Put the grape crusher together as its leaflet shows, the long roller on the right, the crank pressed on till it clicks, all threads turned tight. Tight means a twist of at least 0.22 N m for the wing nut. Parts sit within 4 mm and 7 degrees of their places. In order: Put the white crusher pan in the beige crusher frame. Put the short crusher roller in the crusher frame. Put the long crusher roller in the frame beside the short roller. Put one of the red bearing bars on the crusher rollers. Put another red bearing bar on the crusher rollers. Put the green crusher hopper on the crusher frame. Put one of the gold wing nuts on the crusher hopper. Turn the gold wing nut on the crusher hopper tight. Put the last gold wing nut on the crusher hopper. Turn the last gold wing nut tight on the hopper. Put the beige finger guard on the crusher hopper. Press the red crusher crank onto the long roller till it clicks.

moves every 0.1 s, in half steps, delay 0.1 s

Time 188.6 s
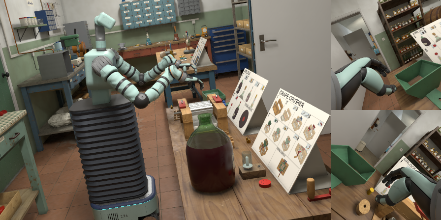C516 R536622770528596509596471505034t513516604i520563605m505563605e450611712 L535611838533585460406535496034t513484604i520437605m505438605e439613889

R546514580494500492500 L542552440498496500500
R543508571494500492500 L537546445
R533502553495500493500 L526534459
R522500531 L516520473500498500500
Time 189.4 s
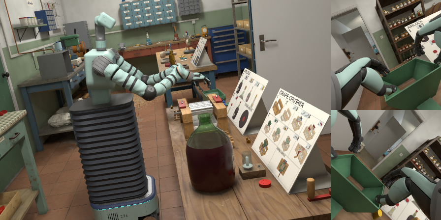C516 R549625789534594503594466507034t513516604i520563605m505563605e461607734 L546625822534585460406534493034t513484604i520437605m505438605e446614873

R498498500498500500500
hold
hold
R498512498 L498512498
R499528496e499500494 L499528496
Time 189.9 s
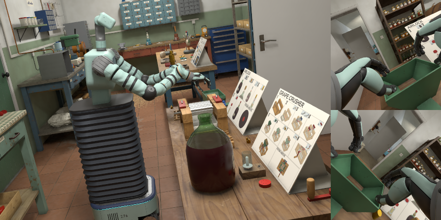C516 R549625789534594502594466507034t513516604i520563605m505563605e461607734 L546625822534585460406534493034t513484604i520437605m505438605e446614872

R499542494 L499542494498500500500
R500548492 L501550494
R499550496 L498550498
R498546500 L498546500
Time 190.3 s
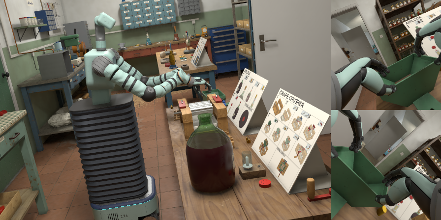C516 R549635788534594502594466507034t513516604i520563605m505563605e459608733 L547635821534585460406534493034t513484604i520437605m505438605e445616871

R498538500 L498540500
R498530500 L498530500
R496516499 L496514499
L496502499
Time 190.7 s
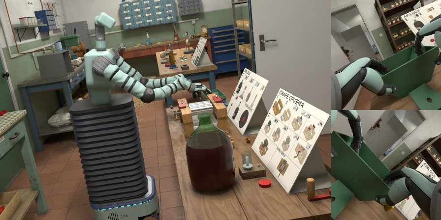C516 R549644788534594502594466507034t513516604i520563605m505563605e458610734 L547644821534585460406534493034t513484604i520437605m505438605e443618869

R498496500
hold
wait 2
Rt500505500i500496500m500496500 Lt500495500i500504500m500505500
hold
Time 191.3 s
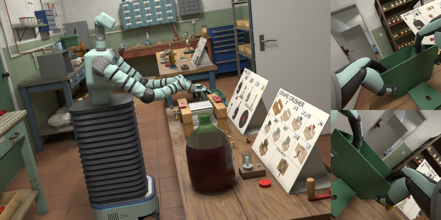C516 R549645788534594502594466507034t513516604i520563605m505563605e458611734 L547645821534585460406534493034t513484604i520437605m505438605e443618869

Ri500496500m500496500 Li500504500m500505500
Rt500504500i500496500m500496500 Lt500496500i500504500m500505500
Rt500503500i500496500m500496500 Li500504500m500505500
Rt500503500i500496500m500496500 Lt500497500i500504500m500505500
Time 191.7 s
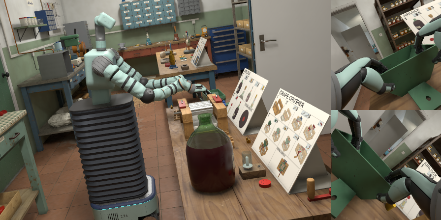C516 R549645788534594502594466507023t513522604i520558605m505558605e458611734 L547645821534585460406534493023t513478604i520443605m505444605e443618869

Rt500504500i500496500m500496500 Lt500497500i500504500m500505500
Ri500496500m500496500 Lt500497500i500504500m500505500
Rt500504500i500496500m500496500 Lt499496500i500505500m500505500
Rt500504500i500496500m500496500 Li500505500m500505500
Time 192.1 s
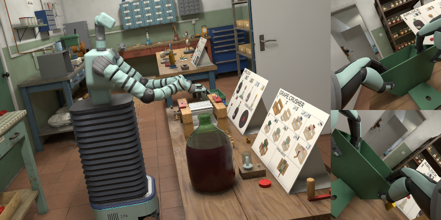C516 R549645788534594502594466507015t513525604i520553605m505553605e458611734 L547645821534585460406534493014t513475604i520447605m505450605e443618869

Rt500504500i500496500m500496500 Lt500496500i500505500m500505500
Rt500504500i500496500m500496500 Lt500496500i500505500m500505500
Rt500504500i500495500m500496500 Lt500496500i500505500m500505500
Rt499504500i500495500m500495500 Lt500496500i500505500m500501500
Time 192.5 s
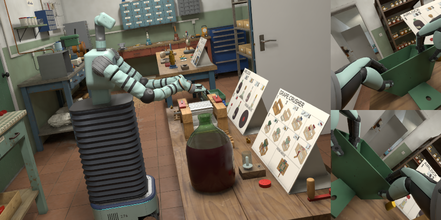C516 R549645788534594502594466507006t513530604i520548605m505548605e458611734 L547645821534585460406534493004t513471604i520453606m505455606e443618869

Rt499499500i500495500m500495500 Lt500496500i500500499m500500499
Ri500496500m500495500 Lt500498500i500503499m500503499
Rt501506498i499498499m500499499 Lt501493498i499505498m500506498
Rt501512496i499496497m500498497 Lt501489495i498508497m499508496
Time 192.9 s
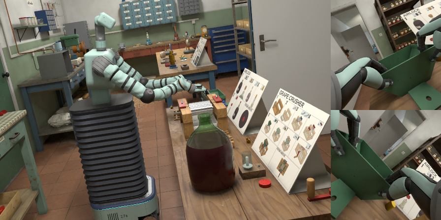C516 R549645788534594502594466507003t512529605i520545606m505544606e458610734 L547645821534585460406534493002t513469605i520454606m505456606e443618869

Rt502517494i498495497m500497497 Lt501487495i498508497m499508496
Rt502515495m499496497 Lt501487495i498509497m499509496
Rt502512496 L498496502
Ri499493497m499494497 Lm499508496
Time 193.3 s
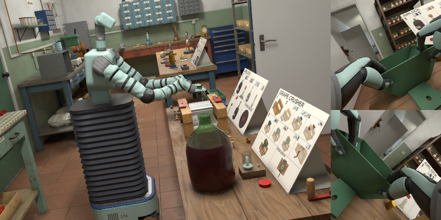C516 R549645788534594502594466507000t513533604i519545605m505546605e458611734 L547645821534585460406534493000t513468604i520455606m505458606e443618869

R498490500 L498492502
R498480500 L498482500
R498468500 L498468500
R496458499 L496458499
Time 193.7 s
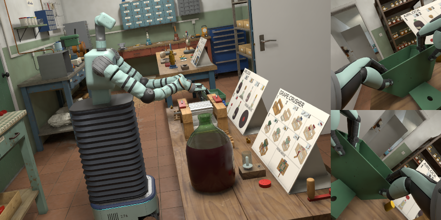C516 R549643788534594502594466507000t513533604i520545605m505545605e458610734 L547643821534585460406534493000t513469604i520455606m504458606e443618869

R496448499 L496446499
R496436499e516482493 L496436499t500486495m500506497
R496440499 L498440500
R498454500 L498454500
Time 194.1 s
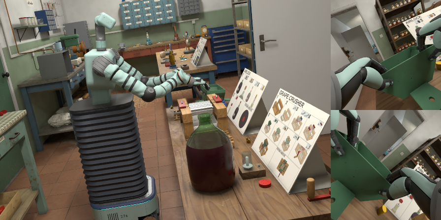C516 R549632788534594502594466507000t513533604i520545605m505545605e460608732 L547632821534585460406534493000t513469604i520455606m505459606e445616870

R498472500 L496472499
L498486502
hold
hold
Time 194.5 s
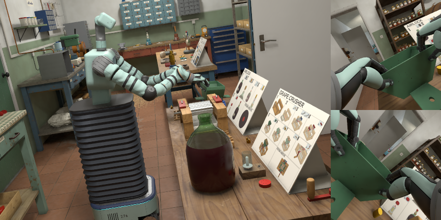C516 R549627788534594502594466507000t513533604i520545605m505545605e461607732 L547628821533585460406534493000t513469604i520455606m505459606e446615871

L496494499
R496486499 L496488501
R498474502500500498500 L498474502501500496500
R497456505 L497456505
